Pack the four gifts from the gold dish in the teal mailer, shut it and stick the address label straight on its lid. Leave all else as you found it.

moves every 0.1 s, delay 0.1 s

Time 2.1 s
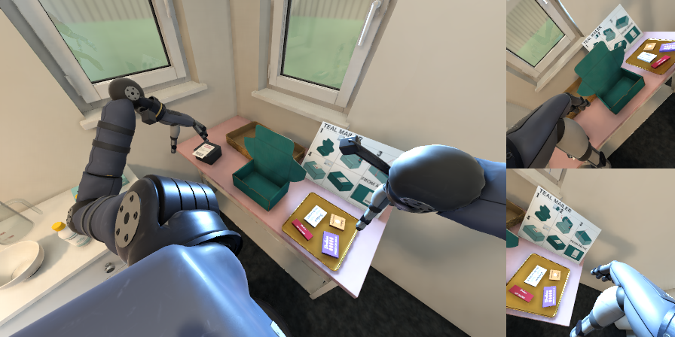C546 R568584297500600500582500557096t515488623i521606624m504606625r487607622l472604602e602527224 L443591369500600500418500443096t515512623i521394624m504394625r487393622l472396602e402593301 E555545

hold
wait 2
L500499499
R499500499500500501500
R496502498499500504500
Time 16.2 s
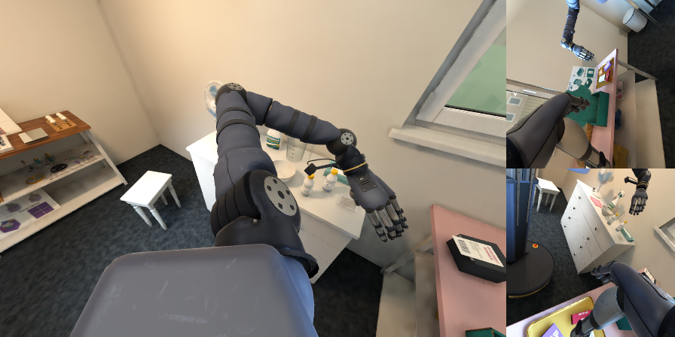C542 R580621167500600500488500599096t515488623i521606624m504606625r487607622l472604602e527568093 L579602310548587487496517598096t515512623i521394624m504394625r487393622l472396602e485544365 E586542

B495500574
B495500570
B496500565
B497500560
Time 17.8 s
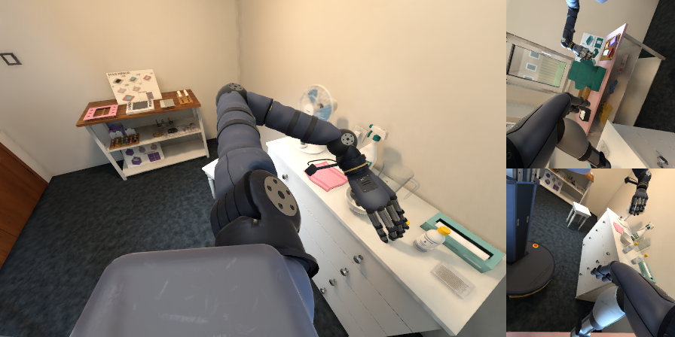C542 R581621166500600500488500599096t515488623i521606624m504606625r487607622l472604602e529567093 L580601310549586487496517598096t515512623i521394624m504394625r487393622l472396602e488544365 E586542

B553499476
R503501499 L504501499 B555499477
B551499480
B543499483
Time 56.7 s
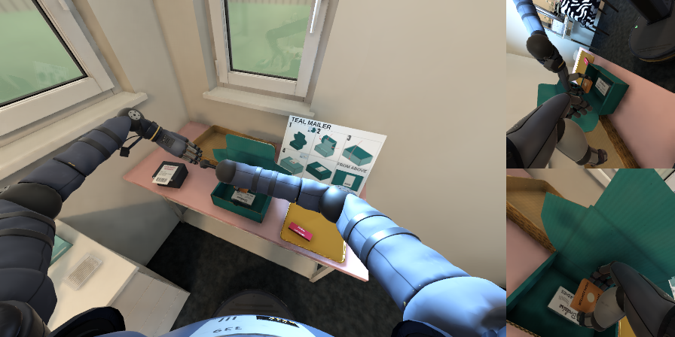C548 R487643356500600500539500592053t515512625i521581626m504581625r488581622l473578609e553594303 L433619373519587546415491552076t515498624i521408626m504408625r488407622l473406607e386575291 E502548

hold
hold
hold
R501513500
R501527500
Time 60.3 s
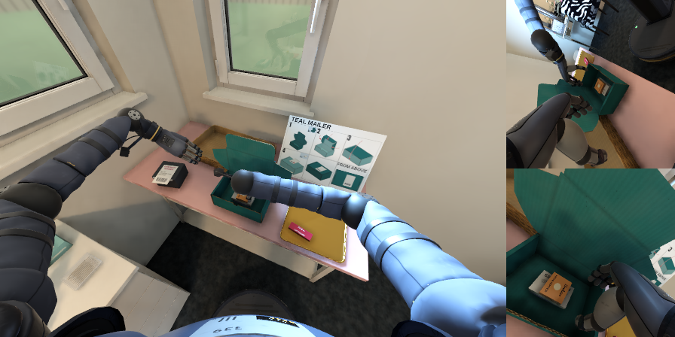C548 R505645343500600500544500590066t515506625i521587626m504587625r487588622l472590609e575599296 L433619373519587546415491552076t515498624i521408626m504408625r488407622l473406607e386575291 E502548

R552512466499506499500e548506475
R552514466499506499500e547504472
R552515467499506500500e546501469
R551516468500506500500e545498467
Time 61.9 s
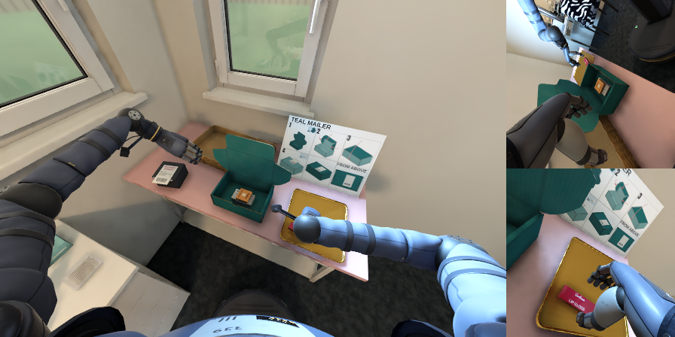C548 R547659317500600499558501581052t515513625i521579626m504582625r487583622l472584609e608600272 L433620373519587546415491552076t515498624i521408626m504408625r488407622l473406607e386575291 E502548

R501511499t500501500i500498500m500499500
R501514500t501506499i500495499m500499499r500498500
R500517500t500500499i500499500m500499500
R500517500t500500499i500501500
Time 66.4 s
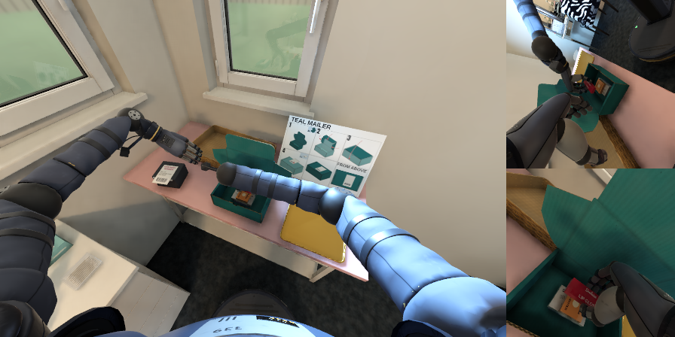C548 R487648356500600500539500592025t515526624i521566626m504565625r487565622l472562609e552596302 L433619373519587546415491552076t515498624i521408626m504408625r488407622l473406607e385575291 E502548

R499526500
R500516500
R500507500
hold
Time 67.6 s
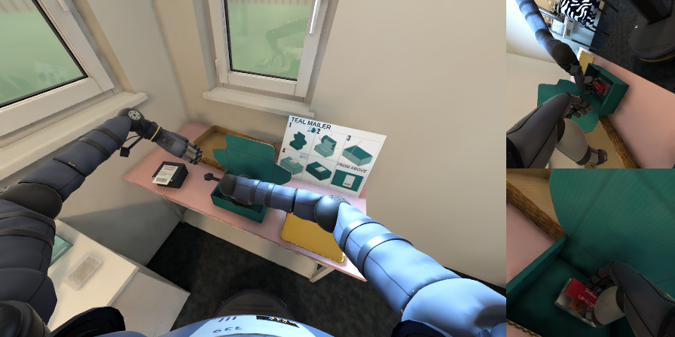C548 R487660357500600500539500592028t515523624i521567626m504567625r487566622l472564609e550600299 L433620373519587546415491552076t515498624i521408626m504408625r488407622l473406607e386575291 E502548

R501499500t500488500i500515500m500512500r500512500l499515501
R501487499t500478499i500525499m500518500r501516500l498524500
R502473498t500479499i500528498m500520500r500521500l499521499
R506465493500498499500t500488500i500514499l501516497
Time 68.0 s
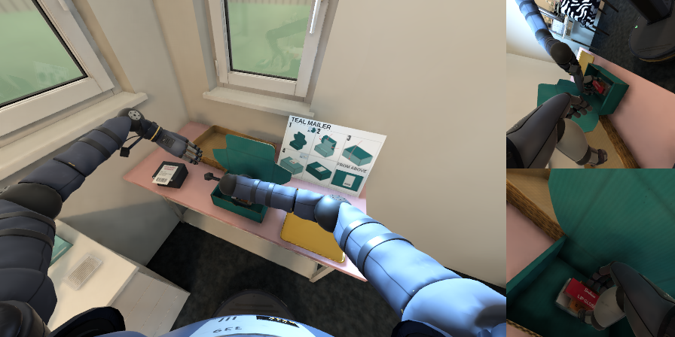C548 R487656356500600500539500592060t515508624i521586626m504582626r487580622l470584610e552598300 L433620373519587546415491552076t515498624i521408626m504408625r488407622l473406607e386575291 E502548

R511464488500494498500i500502500r500509499
R514469486500486496500e529487508
R515476487499478494500t500501500e532484507
R516482488499473492500e533484505
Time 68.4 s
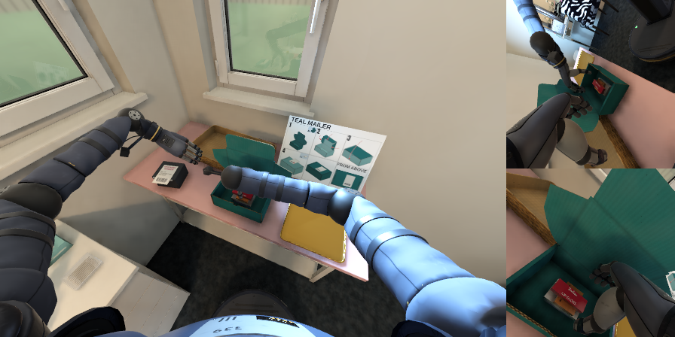C548 R492641351504600501525498597077t515500625i521593625m504592625r487593621l472594607e564593303 L433619373519587546415491552076t515498624i521408626m504408625r488407622l473406607e386575291 E502548

R516484489500471491500e534483503
R516484489500471491500e533482502
R516483489499471491500e532480501
R516484488499471492500e532479499
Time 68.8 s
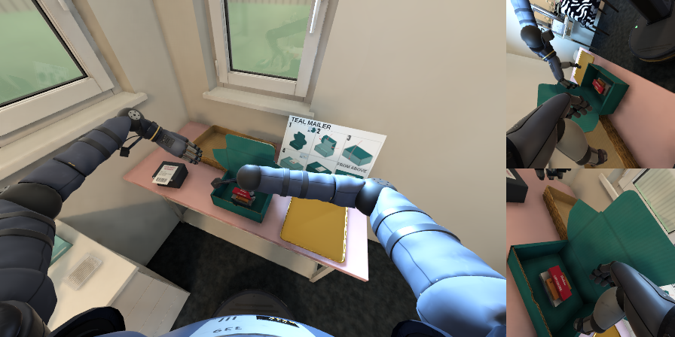C548 R500634346517598506481498598076t515501624i521593625m504592625r488593621l472594607e578585304 L433619373519587546415491552076t515498624i521408626m504408625r488407622l473406607e386575291 E502548

R516484488499471492500
R516484488499471491500
R516484488500471491500
R517484489500471492500
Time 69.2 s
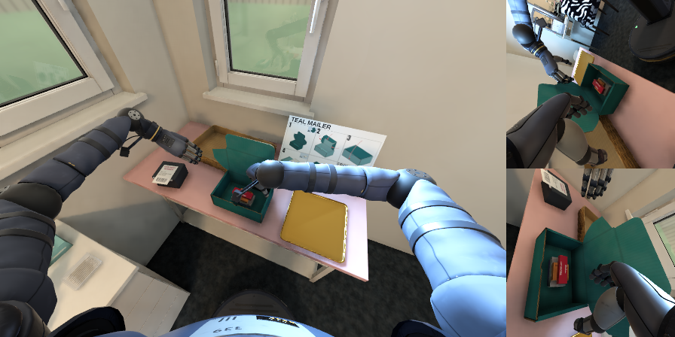C548 R507627341525596515440504580076t515501624i521593625m504592625r488593621l472594607e591575302 L433619373519587546415491552076t515498624i521408626m504408625r488407622l473406607e385575291 E502548

R516485489499473493500
R510490493499483495500
hold
hold
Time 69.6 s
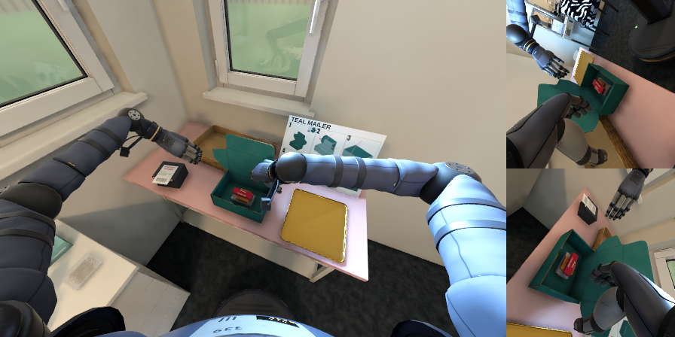C548 R512621338528593523419510557076t515501624i521593625m504592625r488593621l472594607e598570300 L433619373519587546415491552076t515498624i521408626m504408625r488407622l473406607e385575292 E502548

R499500501500500500500
R500500500
hold
hold
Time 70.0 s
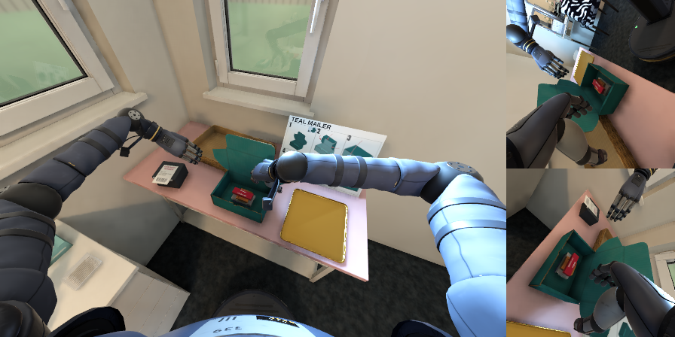C548 R512622338528593523418510557076t515501624i521593625m504592625r488593621l472594607e598570300 L433619373519587546415491552076t515498624i521408626m504408625r488407622l473406607e386575291 E502548

L500499499
R500501500
hold
hold
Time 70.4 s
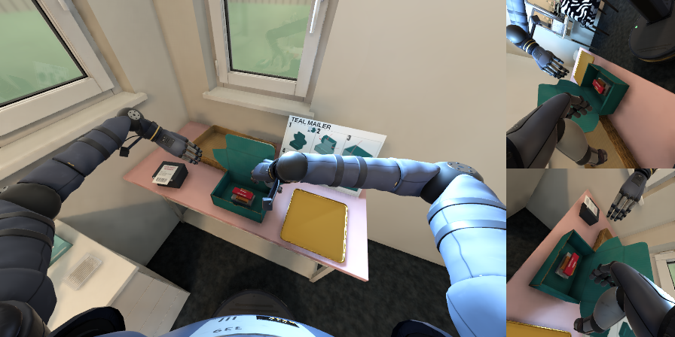C548 R512622338528593523419510557076t515501624i521593625m504592625r488593621l472594607e598570300 L433619373519587546415491552076t515498624i521408626m504408625r488407622l473406607e385575291 E502548

hold
R509497503500491497500e509489497 L513504495498492498500
R517495506500481494500e517482493 L526508490495482495500
R523492508500474493500e520479490 L535511486493476494500
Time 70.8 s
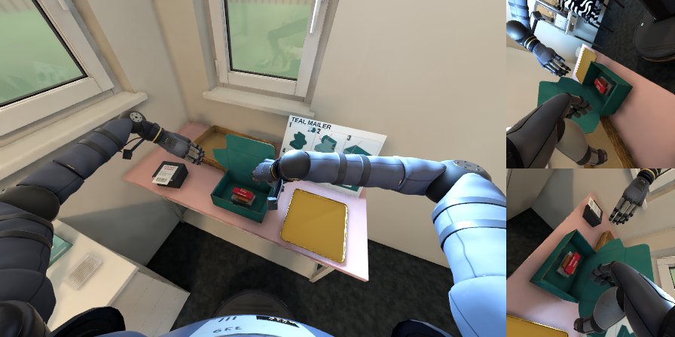C548 R515621339529592526414513549076t515501624i521593625m504592625r488593621l472594607e600568299 L437621371517587546411494545076t515498624i521408626m504408625r488407622l473406607e385576290 E502548

R527491509500469492500 L539512485493473494500
R529492511500468491500 L541513485493471493500
R529492512500468491500 L541513485492471492500
R531493513499468491500 L541513485492472492500
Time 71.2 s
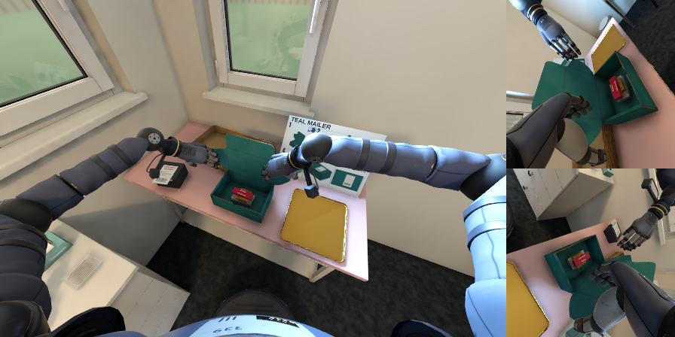C548 R528617344525588540404527500076t515501624i521593625m504592625r488593621l472594607e609558293 L455627364506592539400507499076t515498624i521408626m504408625r488407622l473406607e382580285 E502548

R531493513499470491500 L541513484493472492500e507516499
R520495509500481495500 L542513484493472492500e514529498
R507499503500493498500 L542513485493471492500e521535499
R501500500 L541513485492471492500e528537501
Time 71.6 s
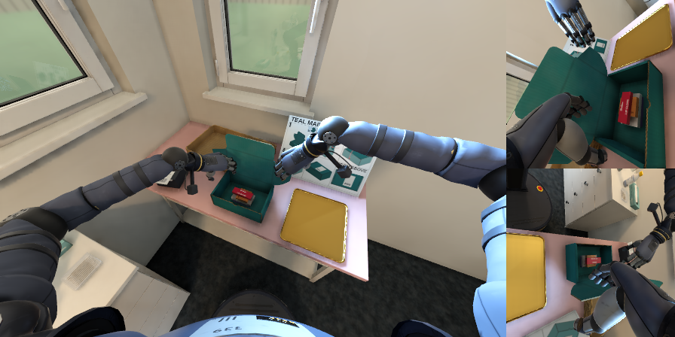C548 R536615348519587546410534473076t515501624i521593625m504592625r488593621l472594607e612556291 L473633357502595530411516456076t515498624i521408626m504408625r488407622l473406607e387591284 E502548

L540513486492471492500
L540513486493470493500
L541513486493470493500
L540514486493472493500
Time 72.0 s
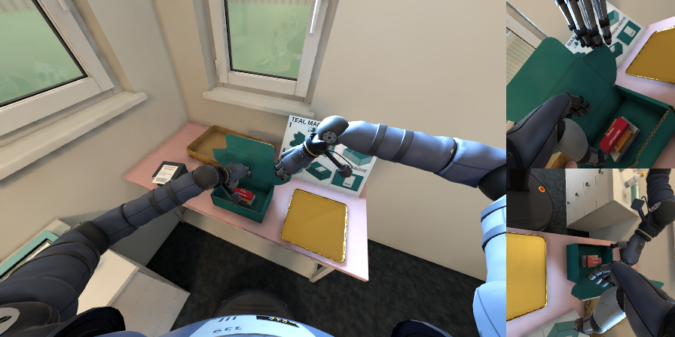C548 R537615348519587546410534473076t515501624i521593625m504592625r488593621l472594607e612555291 L491639350503598519441518421076t515498624i521408626m504408625r488407622l473406607e405608284 E502548

L537518487493475494500
L529524492495483497500
L522529497498492499500
L517528499499497500500
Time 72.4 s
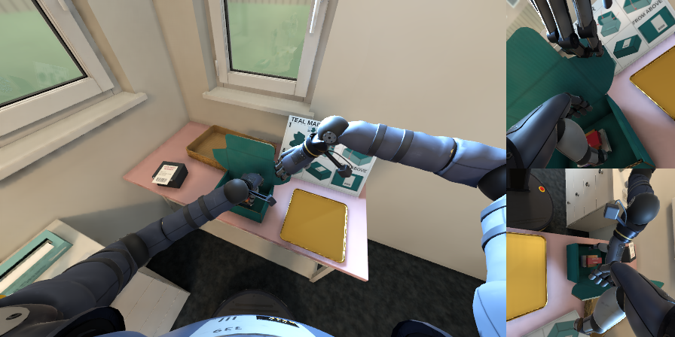C548 R536615348519587546410534473076t515501624i521593625m504592625r488593621l472594607e612555291 L504649346505599513465514407076t515498624i521408626m504408625r488407622l473406607e422619281 E502548

L516523499500499500500
L515513496e511503499
L515504492
L514500487
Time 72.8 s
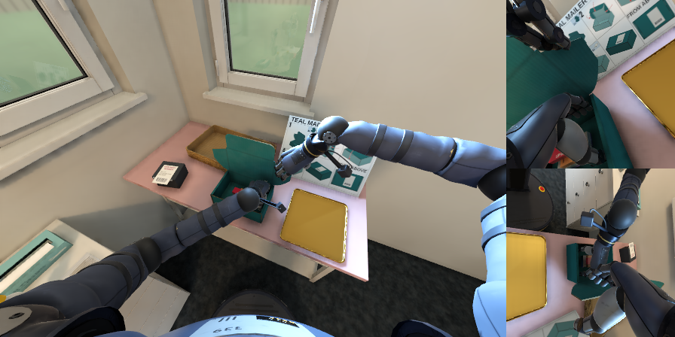C548 R536615348519587546410534473076t515501624i521593625m504592625r488593621l472594607e612556291 L511655345505599513466514407076t515498624i521408626m504408625r488407622l473406607e428621280 E502548

L515500482
L516500482
L518500484
L520500487
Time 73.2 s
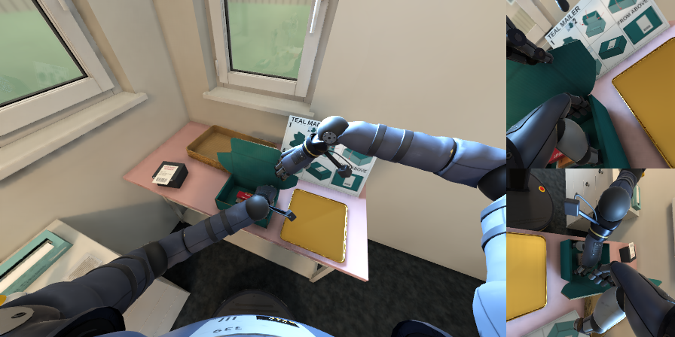C548 R537615348519587546410534473076t515501624i521593625m504592625r488593621l472594607e612556291 L518655337505599513466514407076t515498624i521408626m504408625r488407622l473406607e433623277 E502548

L520499490
L506495497
L490488504
L478477505e481493508
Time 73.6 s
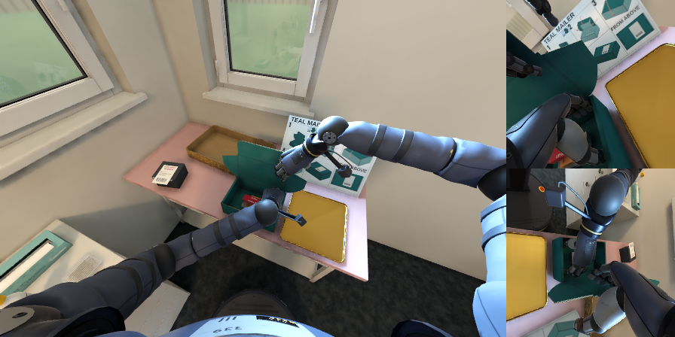C548 R536615348519587546410534473076t515501624i521593625m504592625r488593621l472594607e611556291 L521653336505599513466514407076t515498624i521408626m504408625r488407622l473406607e435623277 E502548

L472468502500501500500e478494505
L472467502501506502500e476493504
L475470502502512504500
L478476505504520506500
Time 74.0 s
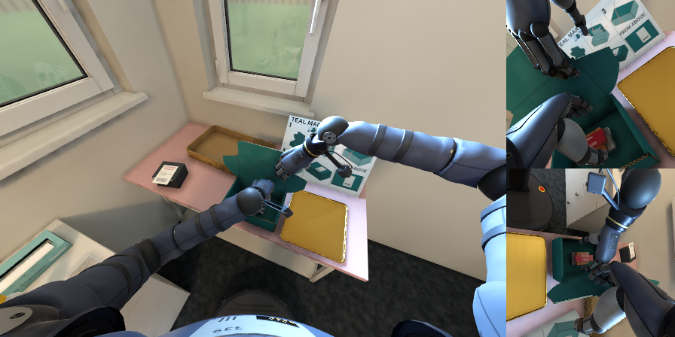C548 R536615348519587546410534473076t515501624i521593625m504592625r488593621l472594607e612556291 L509639337503599515457515411076t515498624i521408626m504408625r488407622l473406607e425619281 E502548

L481483508505527508500
L482486510506531509500
L481486511506532508500
L481485512506531508500
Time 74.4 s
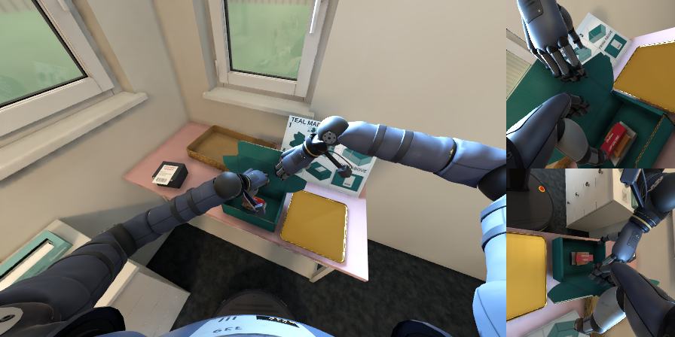C548 R537615348519587546410534473076t515501624i521593625m504592625r488593621l472594607e612556291 L501632341499597523421514440076t515498624i521408626m504408625r488407622l473406607e409608287 E502548

L481485513506531509500
L481485514506531509500
L480486516505531508500
L481487517505531508500
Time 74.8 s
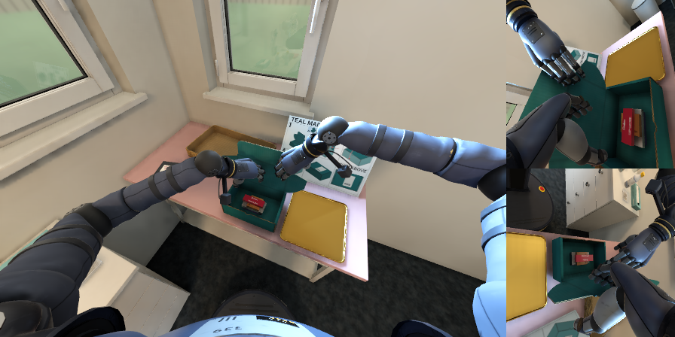C548 R536615348519587546410534473076t515501624i521593625m504592625r488593621l472594607e612556291 L493625347499594533401505484076t515498624i521408626m504408625r488407622l473406607e399593294 E502548

L482487519506531509500
L483488520506532509500
L484490520506532509500
L486491521506531509500
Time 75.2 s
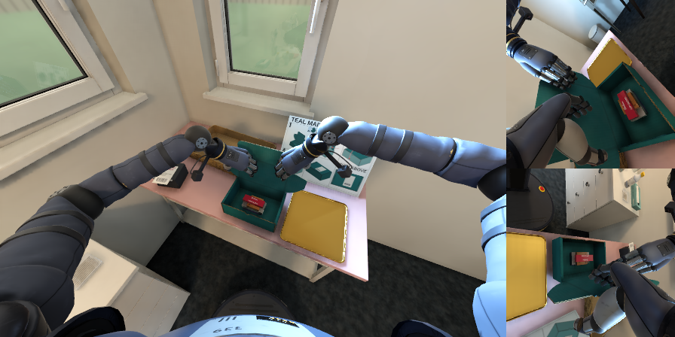C548 R536615348519587546410534473076t515501624i521593625m504592625r488593621l472594607e612556291 L485620356505591541405491531076t515498624i521408626m504408625r488407622l473406607e400583299 E502548

L486491522507531509500
L487492523507532509500
L488493524506532509500
L489494524506531509500
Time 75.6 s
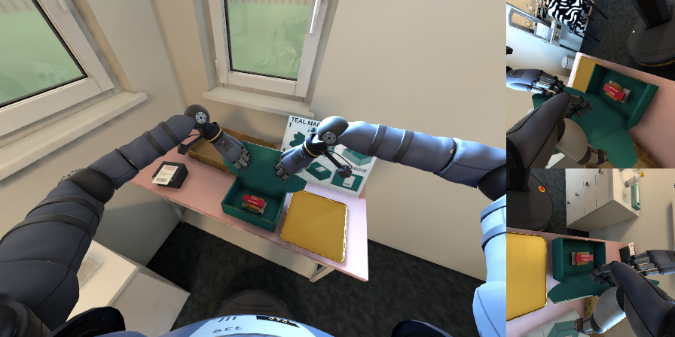C548 R537615348520587546410534473076t515501624i521593625m504592625r488593621l472594607e612556291 L480617367514588545433475569076t515498624i521408626m504408625r488407622l473406607e408577307 E502548

L490494523507529509500
L494496515505519506500
hold
L499500500500501501500
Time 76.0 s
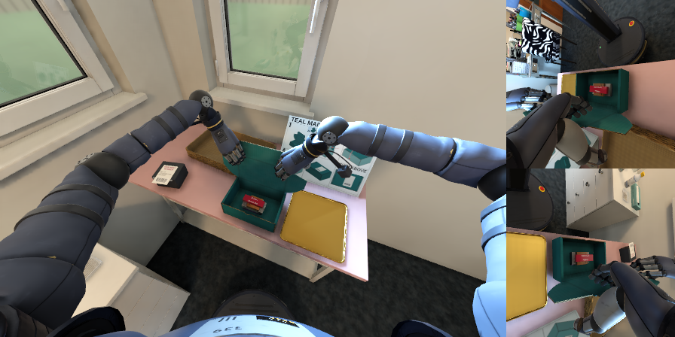C548 R536615348519587546410534473076t515501624i521593625m504592625r488593621l472594607e612556291 L477615373520587546457466584076t515498624i521408626m504408625r488407622l473406607e414572311 E502548

hold
L500500500
hold
hold
L500500500
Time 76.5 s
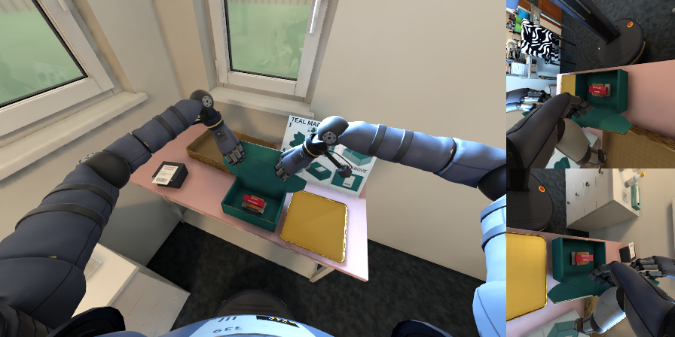C548 R536615348519587546410534473076t515501624i521593625m504592625r488593621l472594607e612556291 L477615373519587546457465584076t515498624i521408626m504408625r488407622l473406607e415572311 E502548

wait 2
R502509499500499500500t500505500i500494500m500495500r500495500l501496502 L499510500501501500500t500494500i500504500m500505500r500505500l500510502
R504518498500498499500 L498519500501501501500
R504524497500498499500t500505500i500494500m500495500r500495500 L497525501501501501500t500494500i500504500m500505500r500505500l500509501
R503525498500498499500t500505500i500494500m500495500r500495500l500493501 L498526501500502501500t500495500i500504500m500505500r500505500l500506500
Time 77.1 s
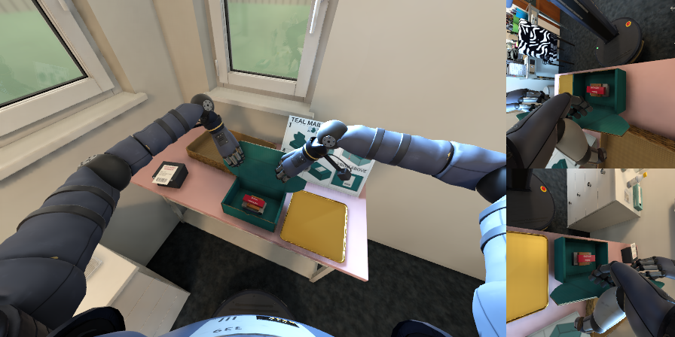C548 R537620348519587546411535471067t515505624i521587625m504588626r488589621l473591609e612559291 L477620374519586546459464584067t515494624i521411626m504412625r488411622l473415609e415575310 E502548

R503523499t500505500i500494500m500495500r500495500 L498523501t500495500i500504500m500505500r500505500l500505500
R502517499500500500500i500494500m500495500r500495500l500495500 L498516501500499500500t500495500i500504500m500505500r500505500l500505500
R500508498501506503500t500504500i500495500m500495500r500495500l500496500 L499508499499494497500t500495500i500504500m500505500r500505500l500505500
R498502497502512506500t500504500i500495500m500495500r500495500l500496500 L499502496498489493500t500496500i500505500m500505500r500505500l500505500e487504494
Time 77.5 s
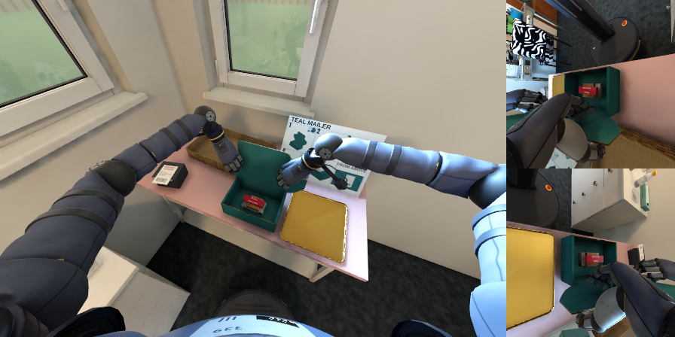C548 R538629347519587546411535471056t515510624i521581625m504582626r488583621l473584609e612562290 L476629374519587546458465584057t515488624i521416626m504418625r488417622l473421609e415579309 E502548

R498498496503512507500t500499500i500495500m500495500r500495500l500495500 L498498495498488493500t500501500i500505500m500505500r500505500l499500500e484504492
R498497494503511506500i500495500m500495500r500495500l500496500 L497497495497488494500i500505500m500505500r500505500l499500500
R498497493502512507500i500495500m500494500r500495500l500501500 L497497495496487494500i500505500m500505500r500505500
R497497493501514508500i500496500m500495500r500495500e508501491 L497497493495486493500i500505500m500505500r500505500
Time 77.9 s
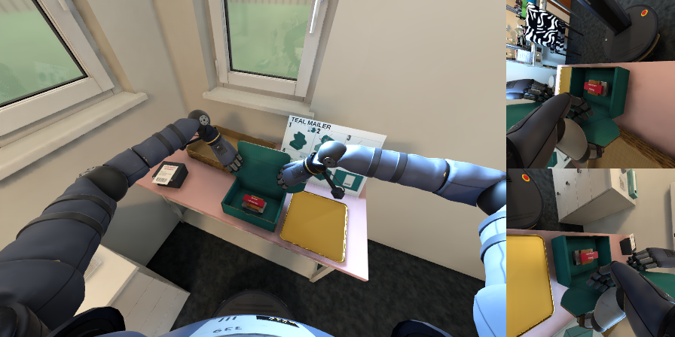C548 R538628345519587546404527489051t514509624i521575625m504576626r488577621l473579609e616564286 L475629372519587546441473576051t514489624i521422626m504424625r488423622l473421609e409581306 E502548

R495497493500516509500i500496500m500494500r500495500 L498497492494485493500i500505500m500505500r500505500
R494496493500516510500i500496500m500494500r500495500 L499497491493484493500i500506500m500505500r500505500
R493497494500516510500i500496500m500494500r500495500l498500500 L500497491493483493500i500506500m500505500r500505500
R493498495499517509500i500496500m500494500r500495500l498500500 L502497491493483494500i500506500m500505500r500505500
